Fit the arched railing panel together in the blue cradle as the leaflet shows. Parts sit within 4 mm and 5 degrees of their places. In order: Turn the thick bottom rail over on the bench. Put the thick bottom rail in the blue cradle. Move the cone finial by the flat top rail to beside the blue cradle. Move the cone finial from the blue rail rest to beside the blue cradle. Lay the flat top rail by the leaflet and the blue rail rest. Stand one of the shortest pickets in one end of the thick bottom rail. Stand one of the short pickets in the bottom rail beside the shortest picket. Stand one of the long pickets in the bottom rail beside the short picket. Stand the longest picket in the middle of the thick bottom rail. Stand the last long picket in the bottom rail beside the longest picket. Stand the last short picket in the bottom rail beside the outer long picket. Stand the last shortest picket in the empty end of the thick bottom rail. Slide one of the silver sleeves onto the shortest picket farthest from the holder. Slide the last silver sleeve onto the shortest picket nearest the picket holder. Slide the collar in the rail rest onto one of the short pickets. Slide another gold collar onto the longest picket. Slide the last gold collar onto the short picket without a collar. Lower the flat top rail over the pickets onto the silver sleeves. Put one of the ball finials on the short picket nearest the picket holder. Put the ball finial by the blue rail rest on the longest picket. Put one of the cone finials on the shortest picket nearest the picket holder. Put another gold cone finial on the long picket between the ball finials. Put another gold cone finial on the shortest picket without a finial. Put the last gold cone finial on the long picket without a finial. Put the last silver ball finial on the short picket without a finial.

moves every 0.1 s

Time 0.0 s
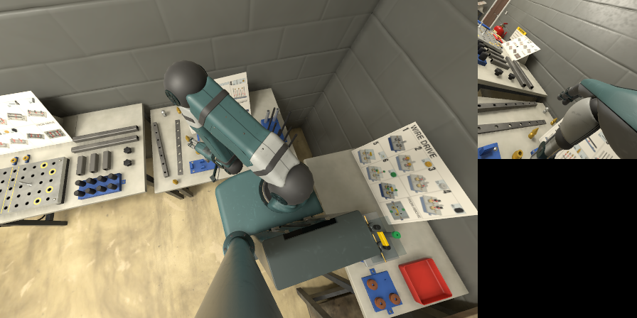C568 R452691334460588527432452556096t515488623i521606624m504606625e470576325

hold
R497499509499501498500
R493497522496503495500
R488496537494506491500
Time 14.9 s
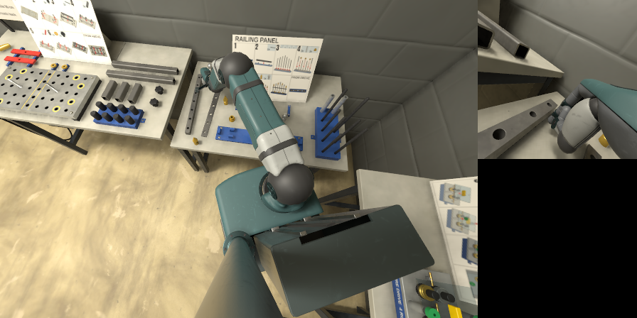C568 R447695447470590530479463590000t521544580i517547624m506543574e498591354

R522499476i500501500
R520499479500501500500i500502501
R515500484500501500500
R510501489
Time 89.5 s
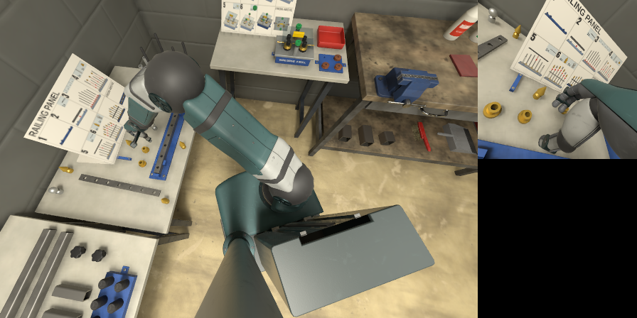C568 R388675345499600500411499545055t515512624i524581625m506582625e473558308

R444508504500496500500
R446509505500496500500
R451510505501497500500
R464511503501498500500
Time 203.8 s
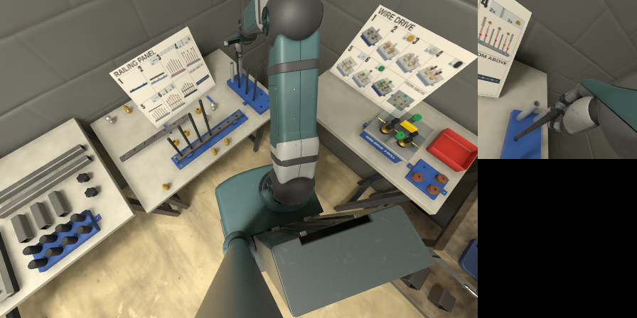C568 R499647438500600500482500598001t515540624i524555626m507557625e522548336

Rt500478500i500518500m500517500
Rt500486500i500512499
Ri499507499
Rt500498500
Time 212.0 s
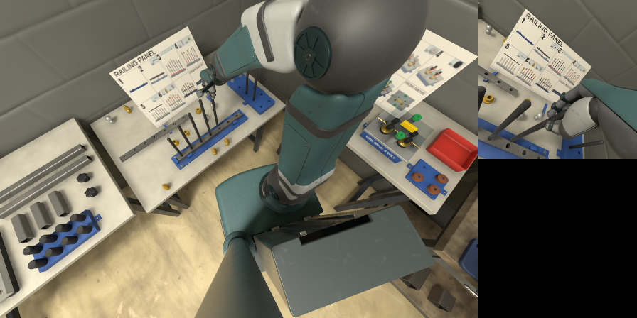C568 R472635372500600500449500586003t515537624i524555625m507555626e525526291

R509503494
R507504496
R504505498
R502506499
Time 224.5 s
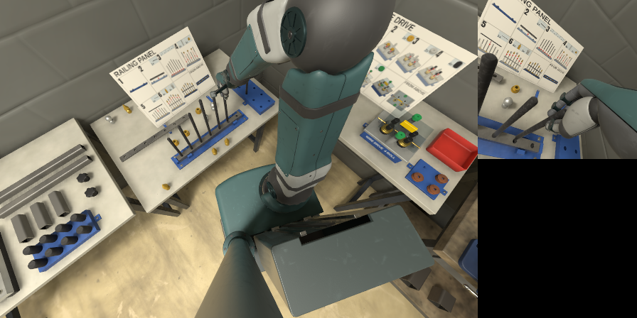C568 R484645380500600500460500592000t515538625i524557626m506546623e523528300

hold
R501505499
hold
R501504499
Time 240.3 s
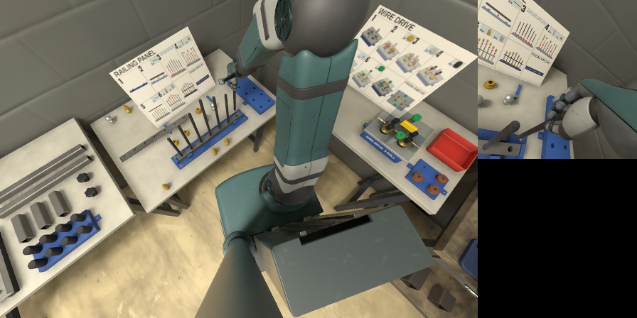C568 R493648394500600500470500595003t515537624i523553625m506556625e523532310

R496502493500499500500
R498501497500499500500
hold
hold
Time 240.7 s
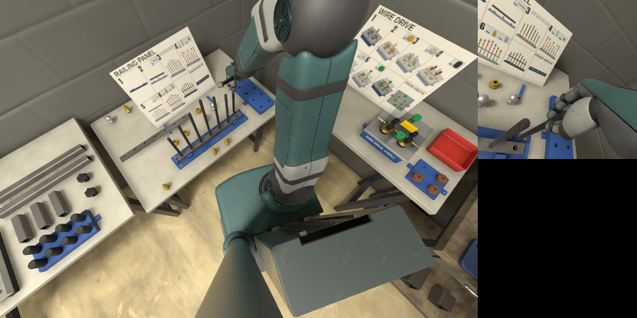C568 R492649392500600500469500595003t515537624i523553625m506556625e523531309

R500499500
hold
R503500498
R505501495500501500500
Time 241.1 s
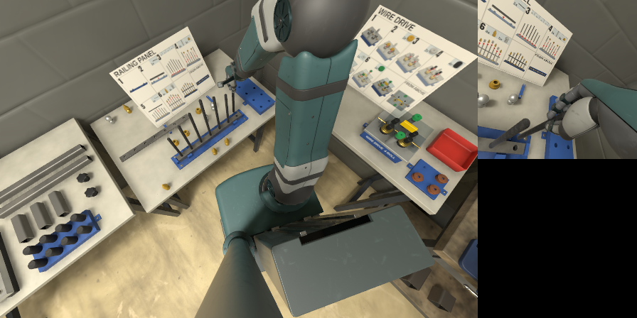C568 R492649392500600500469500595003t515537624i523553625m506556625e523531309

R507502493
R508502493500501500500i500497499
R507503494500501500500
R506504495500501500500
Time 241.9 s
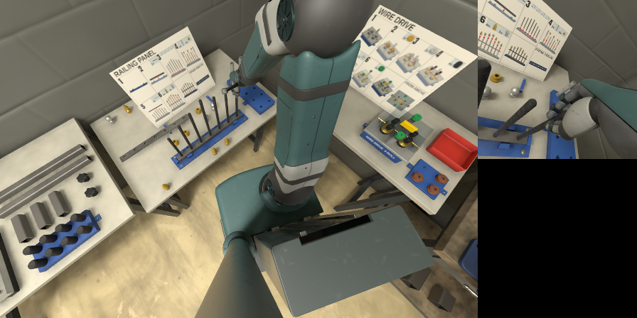C568 R496653389500600500471500596002t515537624i524553625m506556626e524531309

R500503500
hold
hold
hold
R500504499
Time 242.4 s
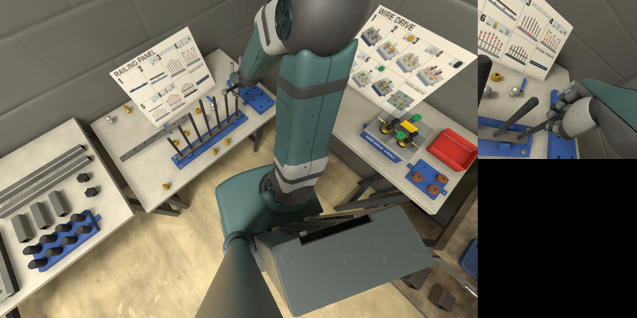C568 R496654389500600500471500596002t515537624i524553625m506556626e523532310

R500508498
R499510498
R499509499
hold
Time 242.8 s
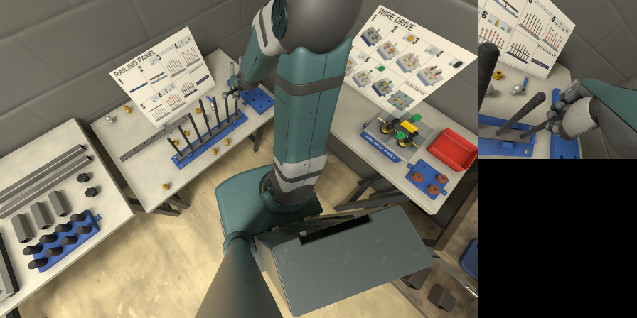C568 R496657388500600500471500596002t515537624i524553625m506556626e522533313

R500502500
hold
hold
R500500500t499508498i499498500m500493497
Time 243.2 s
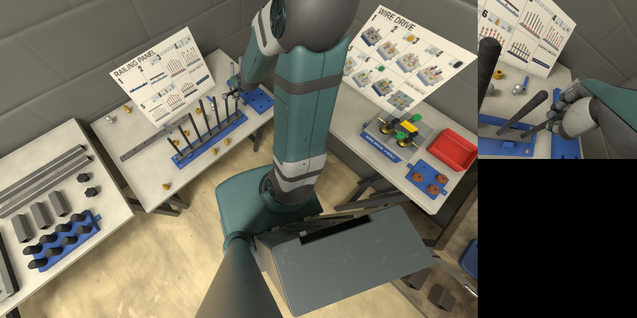C568 R496658388500600500471500596002t515537624i524553625m506556626e522533313

Rt500503499i500499500m500498499
Rt500499500i500501500m500501500
Rt500497500i500503500m500503500
Rt500495500i500506500m500505500
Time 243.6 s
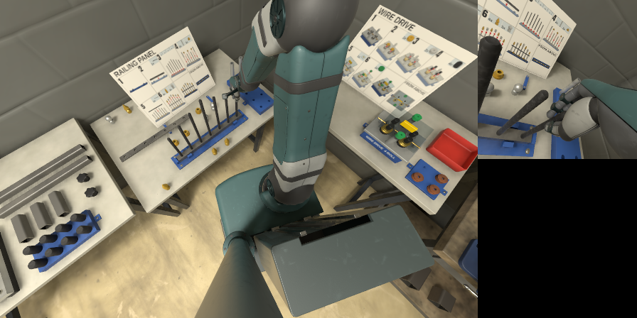C568 R496658388500600500471500596006t515535624i524554625m506558626e522533313

Rt500485500i502517500m500514499
Rt500488500i500515500m500513499
Rt500493500
Rm500503500
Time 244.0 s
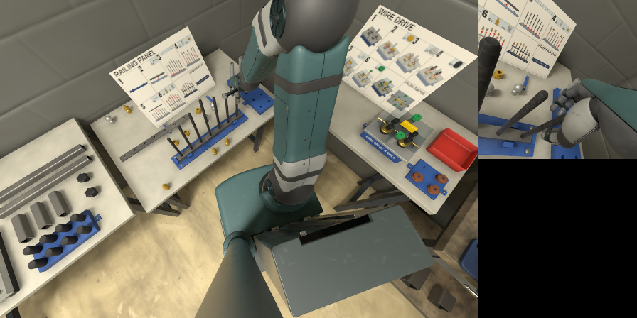C568 R496658388500600500471500596033t515523624i524570625m506571625e522533313

hold
hold
hold
R500487500t500494500i500506500m500505500
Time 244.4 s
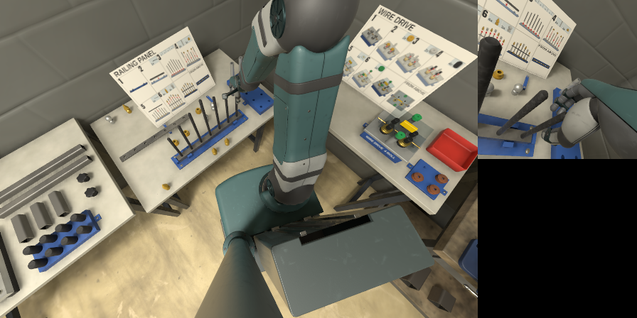C568 R496658388500600500471500596033t515523624i524571625m506571625e522533313

R500474500t500492500i500508500m500508500
R500467499
R500469502
R499475514t500498500
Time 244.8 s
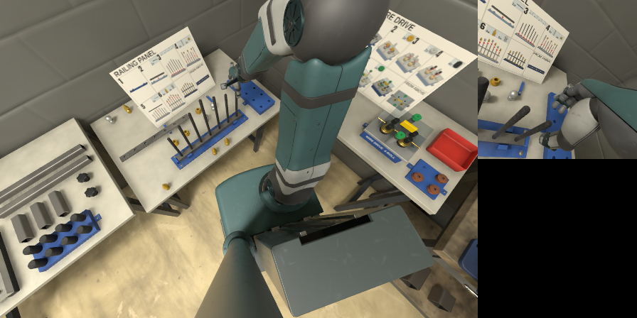C568 R496645389500600500471500596049t515515624i524579625m506579625e525529305

R498482527499501500500
R497487540499502500500
R497489549
R496495553500501499500
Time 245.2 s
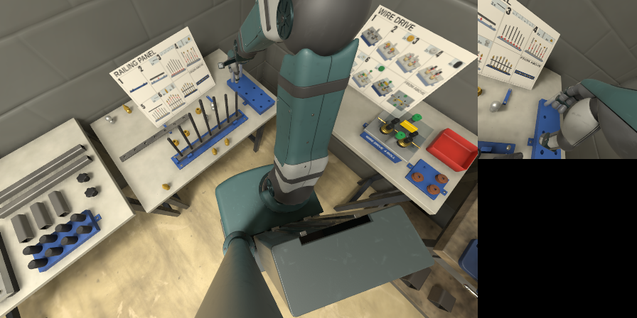C568 R494640406501600499473501596049t515515625i524579625m506579625e524532311

R496503554500502500500
R496511553
R495517552501502500500
R495521551
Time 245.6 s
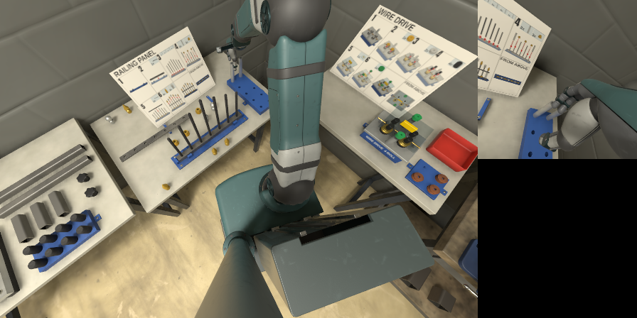C568 R492645427501600498476502597049t515515625i524579625m506579625e520542327

R495523550502502501500
R496523548
R496523543
R497521531
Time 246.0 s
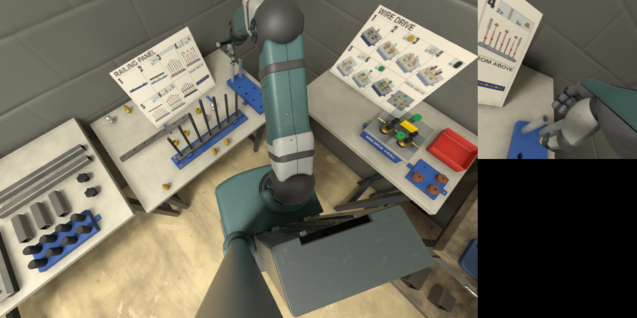C568 R490654446500600499477501597049t515515625i524579625m506579625e518556342

R498517519
R500509508
R500504502
hold
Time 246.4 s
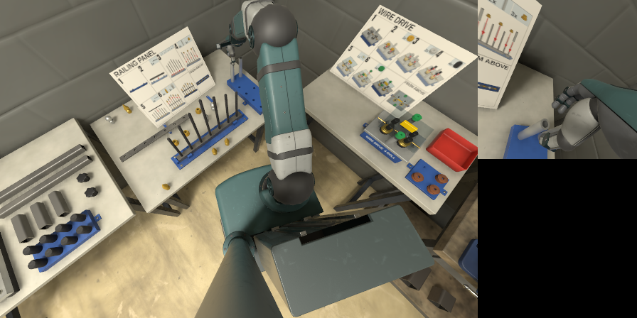C568 R490657449500600500477500597049t515515625i524579625m506579625e517562346

hold
R500508500t500506500i500495500m500495500
R500517500
R500523500i500495500m500495500
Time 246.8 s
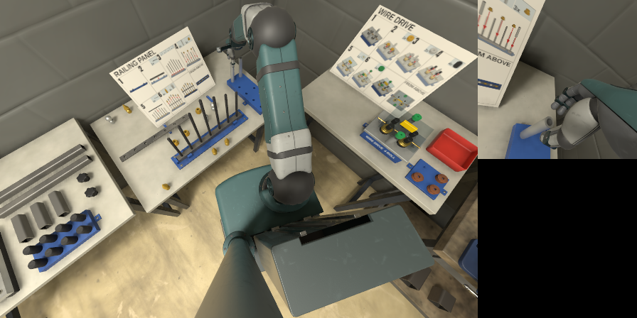C568 R490661449500600500477500597042t515518625i524575625m506576625e517563348

R500520500t500505500i500495500m500495500
R500513500t500504500i500495500m500495500
Rt500504500i500495500m500495500
Rt500505500i500495500m500495500
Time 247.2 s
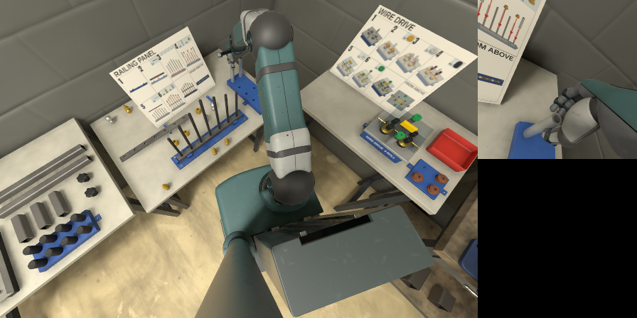C568 R489666449500600500477500597030t515523625i524569625m506569625e516566349

Rt500505500i500495500m500495500
Rt500505500i500495500m500495500
Rt500505500i500495500m500495500
Rt500505500i500495500m500495500
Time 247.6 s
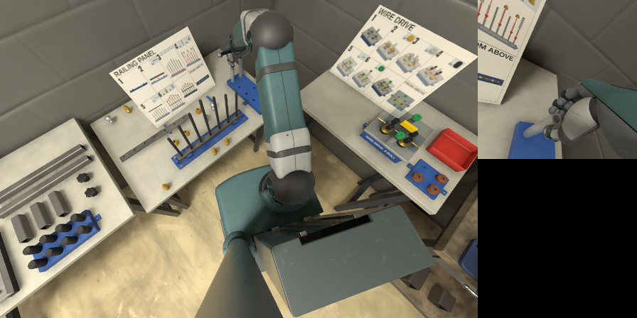C568 R489666449500600500477500597018t515529625i524563625m506563625e516566349

Rt500505500i500495500m500495500
Rt500505500i500495500m500495500
Rt500500499m500501500
Rt500505498i499498499m500498499
Rt500510497i499498499m500497498
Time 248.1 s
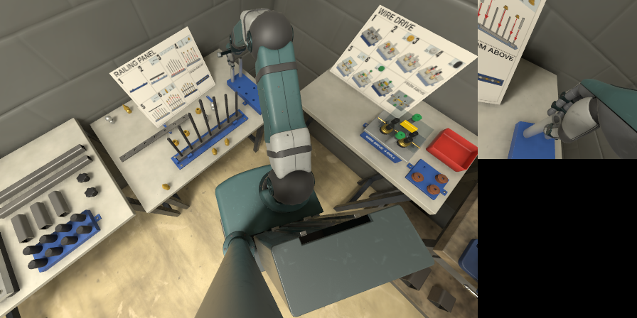C568 R489666449500600500477500597014t515531625i525559626m506561626e516566349

Rt501511497i499497498m500495498
Rt501508498i499497499m500496498
R500499500
R500494500
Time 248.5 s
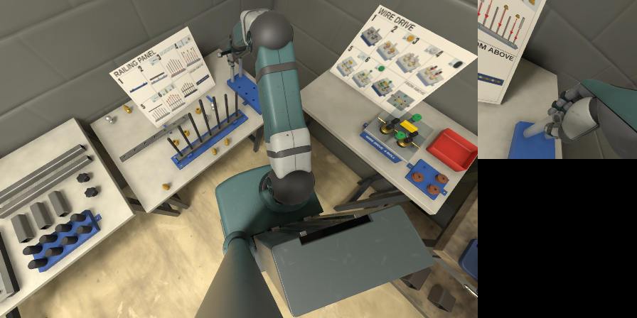C568 R489666449500600500477500597013t515532624i524560625m507561625e516566349

R500487500
R501479500
R502473499500501500500
R506474493t500509498i499496499
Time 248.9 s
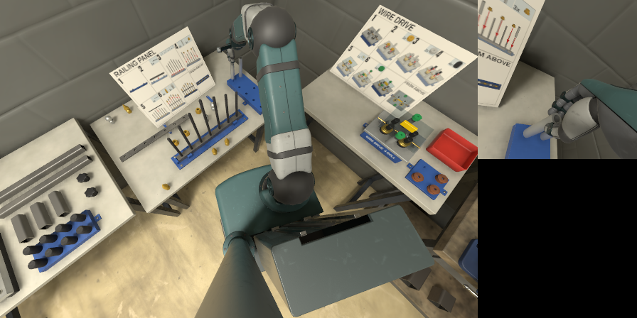C568 R490659449500600500478500597013t516532624i524560625m507561625e517563347

R512478486500502500500t500510497i499495498m499495498
R520487477500503500500
R524494473500503500500
R522500475500503500500
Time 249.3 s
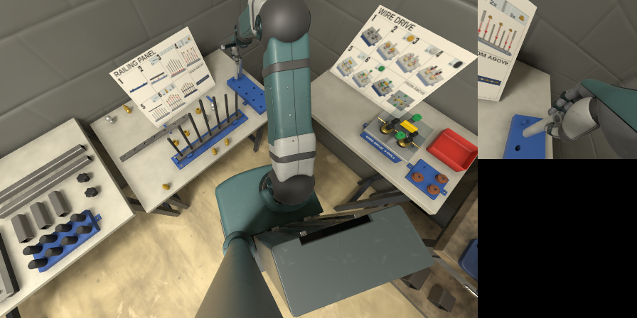C568 R497653441500600501481499598012t515533624i524559625m506561625e520553340

R517502481
R510502490499501500500
hold
R501500499
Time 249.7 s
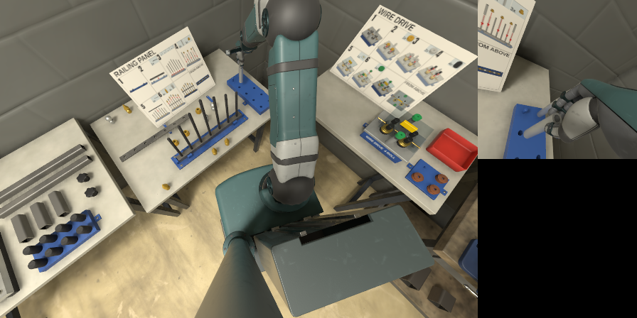C568 R501654436500600500483500599012t515533624i524559625m506561625e522550337

hold
hold
R497498496500499500500
R492496490500498500500
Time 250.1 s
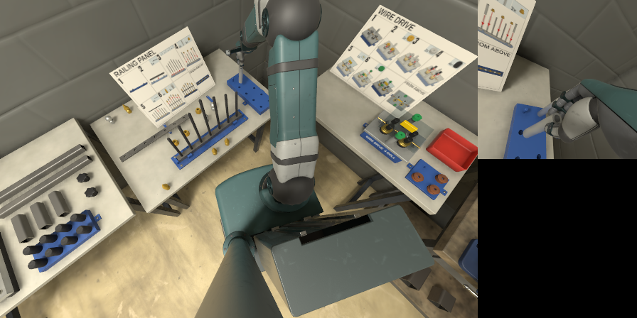C568 R501654435500600500483500598012t515533624i524559625m506561625e522550337

R486493483501496499500
R481490477501494499500
R474488469501493499500
R470486464501492499500
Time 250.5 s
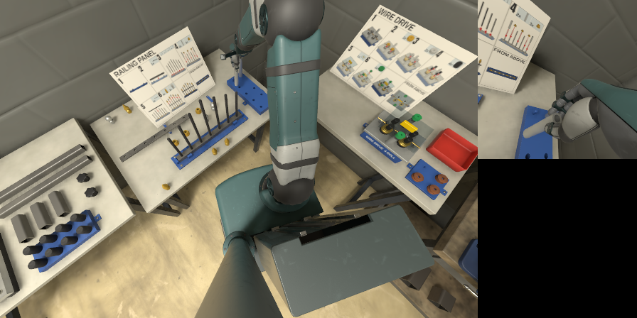C568 R494651426501600501475499597012t515533624i524559625m506561625e520544330

R467484460501490499500
R466484458501490499500
R466484457501490500500
R466484457501490500500
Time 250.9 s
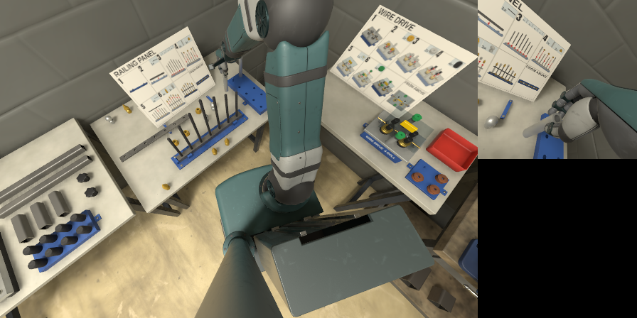C568 R481645410502600504462497592012t515533624i524559625m506561625e518537318

R466484457500489500500
R466483457500489500500
R466483457500489500500
R465483458500489500500
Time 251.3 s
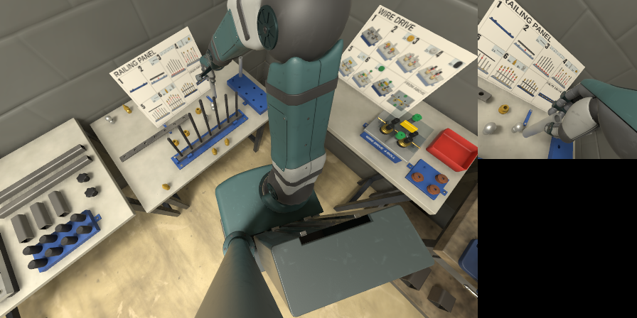C568 R468638392501600506449496586012t515533624i524559625m506561625e518531306

R464482459499490501500
R463482460499490501500
R463482460500489501500
R464482459500489501500
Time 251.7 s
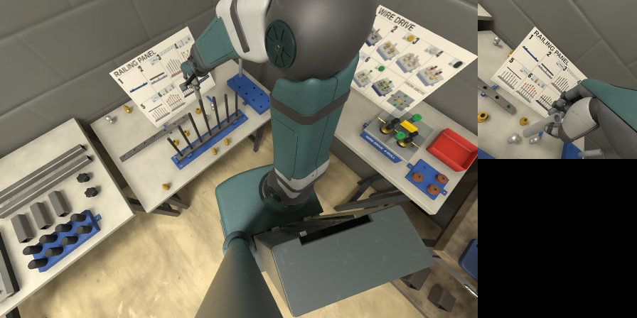C568 R455631377500600506436495577012t515533624i524559625m506561625e519528297

R465482458499489501500
R466481458499490501500
R468482457498490501500
R472482455498490500500
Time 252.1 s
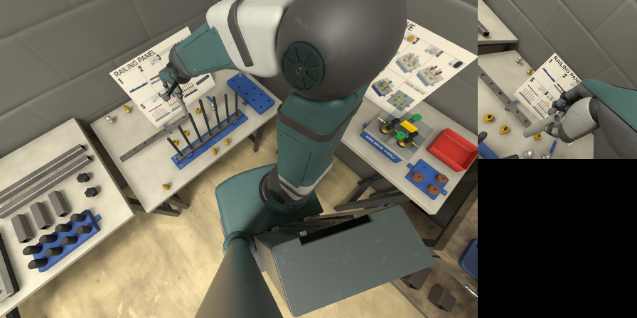C568 R443625362498600505427495568012t515533624i524559625m506561625e521526289

R476483454498490500500
R480484454497490499500
R484487459497492499500
R487489466497493499500
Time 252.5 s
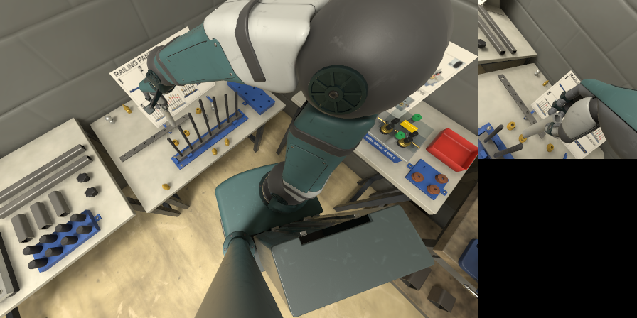C568 R435618343499600502418498557012t515533624i524559625m506561625e525525284

R491492474498495499500
R494494481498496499500
R497497489
hold
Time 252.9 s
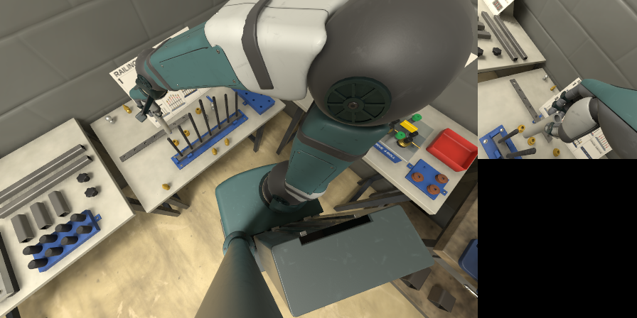C568 R432616335500600500415500552012t515533624i524559625m506561625e527525282

hold
Rt499509498m500494498
hold
R499501497500499500500
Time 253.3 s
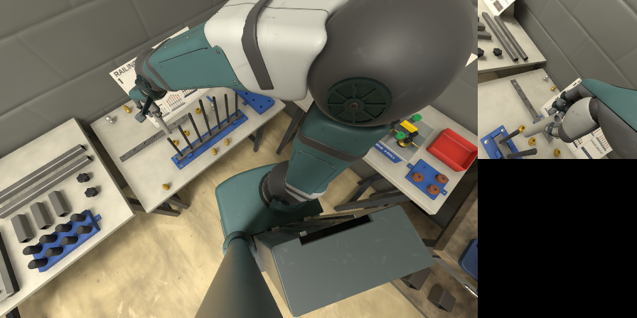C568 R432616335500600500415500552012t515533624i524559625m506561625e527525282

R497503494
R496507491500498500500
R496510491500497500500
R498512493
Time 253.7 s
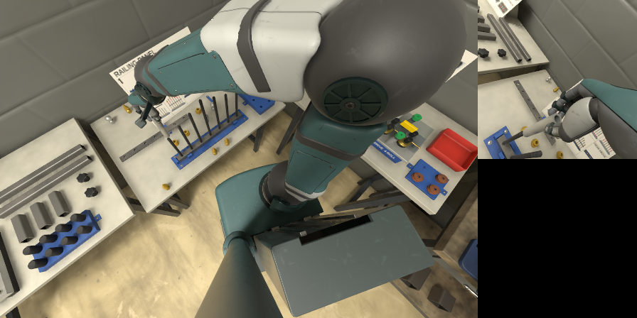C568 R431618332500600500413500550012t514533625i524559625m506561625e526525282

R499511495
R499508498
R500505499
hold
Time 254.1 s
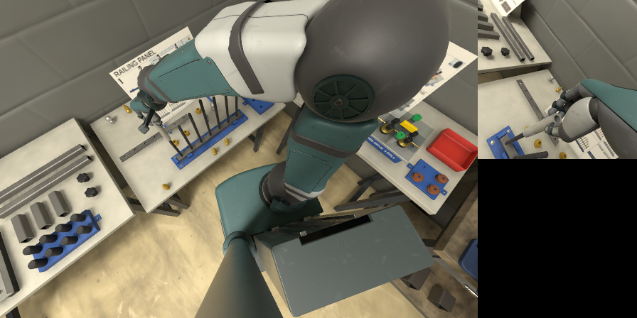C568 R430623331500600500413500549012t514533625i524559625m506561625e524525283

hold
R500500500
hold
R500502500t501509497m500494497
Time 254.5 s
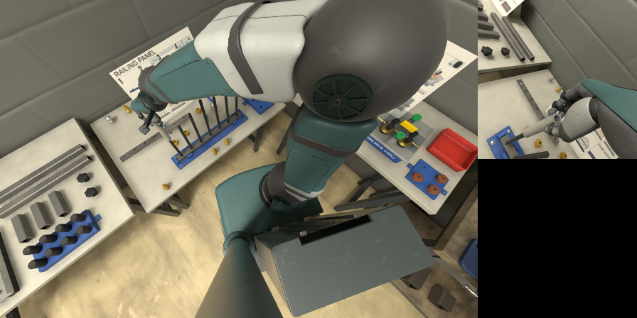C568 R430623331500600500413500549012t514533625i524559625m506561625e524526283

R500513500
R500528500
R500543500
R500552500
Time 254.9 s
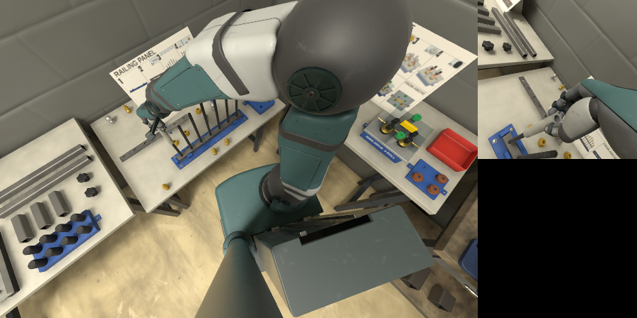C568 R430633331500600500413501549012t515533624i524559625m506560625e518527286

R500557499
R500556499
R501549500
R501540500
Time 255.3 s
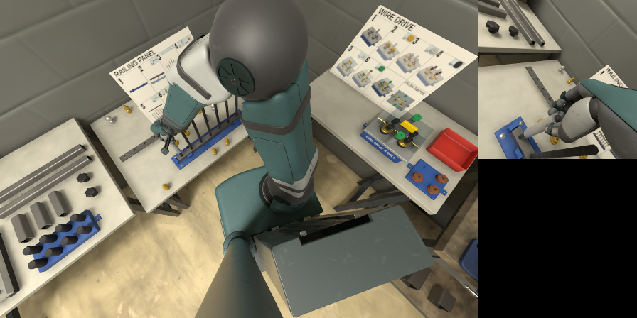C568 R430654330501600499413501549012t515533624i524559625m506560625e503532295

R501528500
R500518500
R500508500
hold
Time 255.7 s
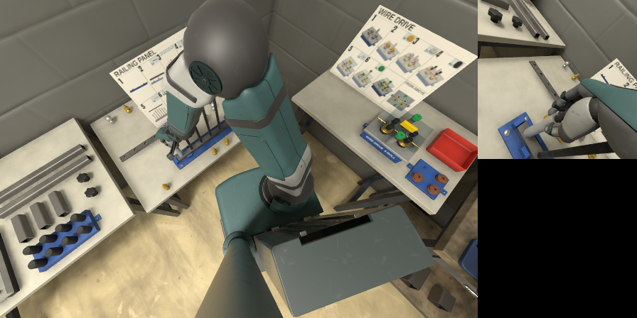C568 R430665331500600500413501549012t515533624i524559625m506560625e496536298

R501499500
hold
R500500500t500507498i499497499m500496498
Rt500502500i500499500m500499500
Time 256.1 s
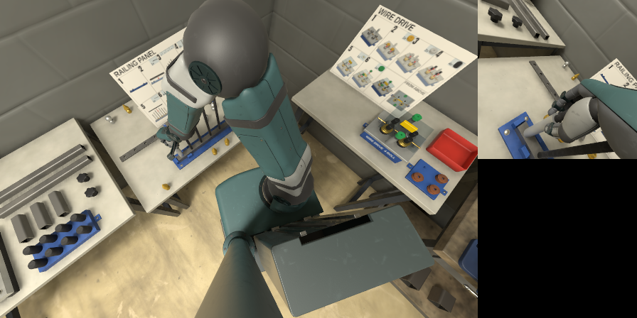C568 R430665331500600500413500549012t515533624i524559625m506561625e496536298

Rt500499500i500501500m500501500
Rt500497500i500503500m500503500
Rt500495500i500505500m500505500
Rt500487500i501514500m500514500
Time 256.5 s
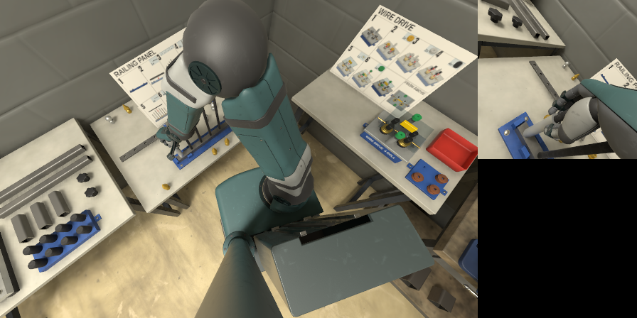C568 R430665331500600500413500549018t515529625i524562625m506564625e496536299

Rt500489500i500512500m500511500
Rt500493500
Rm501501500
hold
hold
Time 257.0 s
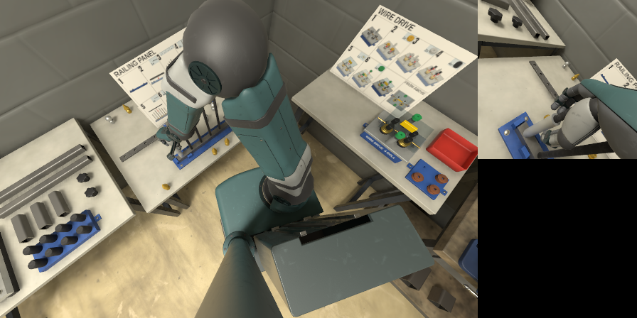C568 R430665331500600500413500549040t514519625i524574625m506574625e496536298

hold
R500486500t501495500i500505500m500505500
R500470500
R501455500
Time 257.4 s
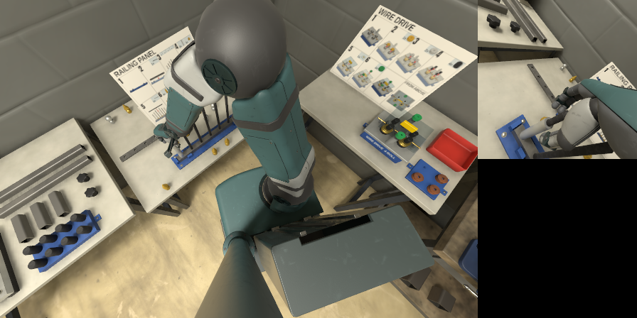C568 R430657331500600500413500549048t515515625i524578625m507578625e500533296

R501449501
R502451508500502500500
R505459518500504500500
R510471534501507499500
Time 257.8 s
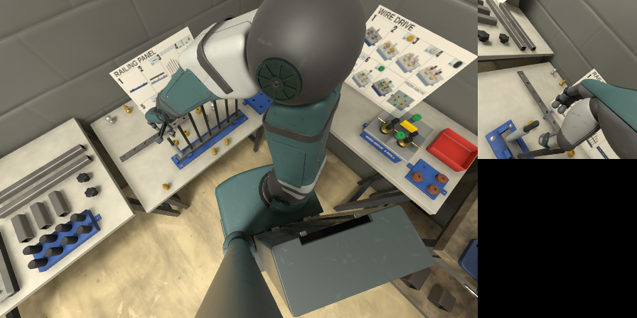C568 R432639335500600500415500552049t515514625i524579625m507579625e514528289

R514480546501509498500
R518488554501511498500
R521493556501511499500
R523498557501511499500
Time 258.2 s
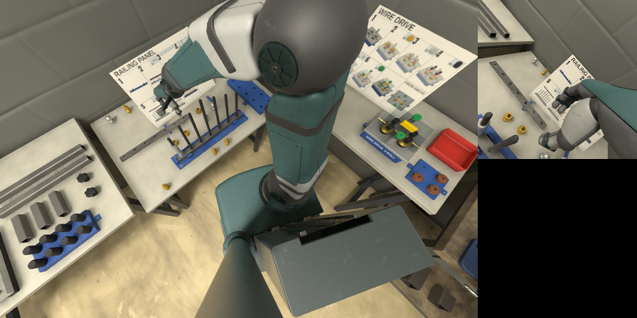C568 R438634356502600501423501564049t515514625i524579625m507579625e515528293

R524501557501511499500
R526504556501510499500
R529505555502510499500
R532507553502510499500
